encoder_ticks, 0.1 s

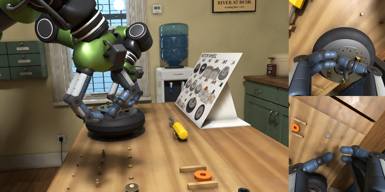R joints 33 -3 107 36 -86 119, 445 -383 169, 0 0 -100, -85 -52 0, 16, tips 0 -17 130, 12 16 131, -12 16 131. L joints -24 20 68 35 -108 64, 482 -26 106, 0 1 -100, -83 -56 -1, 1, tips 0 10 128, 12 -9 129, -12 -9 129. Torso joints 837. Base. Camera 486 -800 284, 7 98 -18, 100 -8 -4
2424,2018,3269,2452,1071,3400,16,0,-17,130,12,16,131,-12,16,131,1770,2273,2827,2442,814,2771,1,0,10,128,12,-9,129,-12,-9,129,837,0,0,2048

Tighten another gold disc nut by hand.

2425,2018,3270,2453,1071,3400,16,0,-17,130,12,15,131,-12,16,131,1783,2196,2939,2497,1024,3094,11,0,14,130,12,-14,130,-12,-15,130,837,0,0,2048
